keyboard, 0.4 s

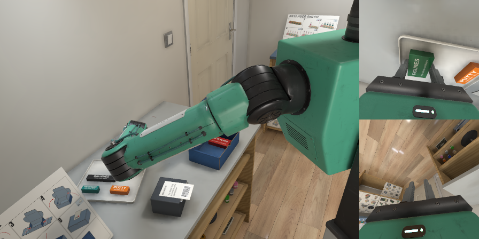R 577 711 1106, -12 92 36, -95 0 -31, 26. L -281 811 963, -28 96 4, -13 0 -99, 54. Base. Camera 1649, -4 52 86, 100 7 0

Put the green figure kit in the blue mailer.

L> a1 r23 w1 x6
